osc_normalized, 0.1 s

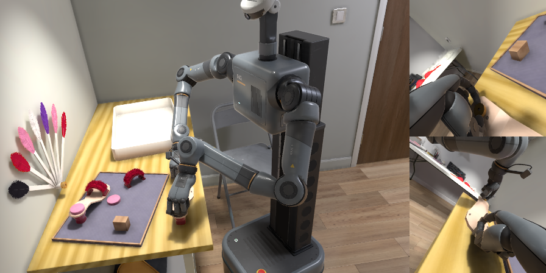R 421 -58 -9, 18 31 -93, 49 79 36, 0, tips 35 77 94, 30 110 121, 6 40 65, -13 38 59. L 511 156 53, 0 1 -100, -74 -67 -1, 13, tips 17 -23 108, 25 -61 109, 6 -44 75, -13 -40 67. Base. Camera 746 965 815, -35 -80 -50, -90 44 -8

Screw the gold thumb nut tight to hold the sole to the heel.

[0.000, 0.000, 0.000, 0.000, 0.000, 0.000, 1.00, 0.000, 0.000, 0.000, 0.000, 0.000, 0.000, 0.000, 0.000, 0.000, 0.000, 0.000, 0.000, 0.010, -0.003, -0.003, -0.007, 0.004, -0.297, 0.86, 0.000, -0.006, 0.000, 0.000, 0.006, -0.001, 0.000, 0.000, -0.006, 0.000, 0.000, -0.006, 0.000, 0.000, 0.000]
